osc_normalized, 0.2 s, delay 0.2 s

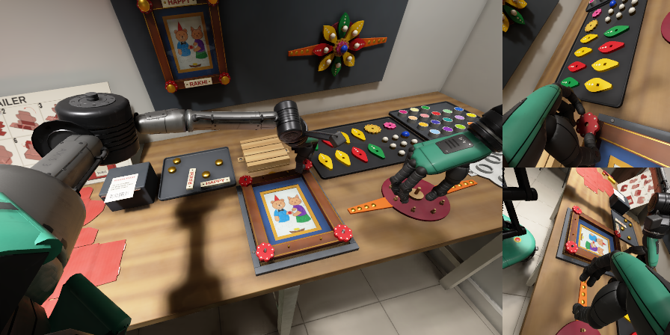R 545 -85 122, 0 0 -100, -40 91 0, 35, tips 15 22 124, 24 72 125, 7 72 125, -10 40 66, -21 39 60. L 613 168 56, 0 0 -100, -100 6 0, 20, tips 17 -23 107, 17 -70 108, 6 -45 65, -10 -42 57, -22 -41 52. Base. Head 30 35. Camera 140 44 483, 62 41 -67, 49 -87 -7

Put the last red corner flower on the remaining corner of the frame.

[0.000, 0.000, 0.000, 0.000, 0.000, 0.000, 0.26, 0.000, 0.000, 0.000, 0.000, 0.000, 0.000, 0.000, 0.000, 0.000, 0.000, 0.000, 0.000, 0.000, 0.000, 0.000, 0.007, 0.003, -0.021, -0.095, 0.024, -0.071, 0.90, 0.000, 0.000, 0.000, 0.000, 0.000, 0.000, 0.000, 0.000, 0.000, 0.000, 0.000, 0.000, 0.000, 0.000, 0.000, 0.000, 0.000, 0.000, 0.000, 0.000]
